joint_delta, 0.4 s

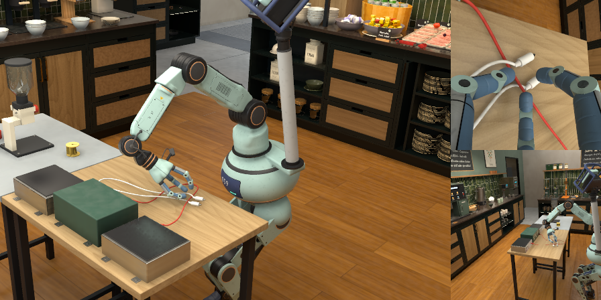R joints -10 37 91 -150 -84 93, 351 200 843, -65 41 -64, 26 91 32, 30, tips 0 -23 147, 19 11 147, -20 12 147. Torso joints 166. Base. Camera 1229 1795 1796, -50 -77 -40, -85 53 4

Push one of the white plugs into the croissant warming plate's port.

R506461587553571510490t500504499i494497497m506497497 B500500500
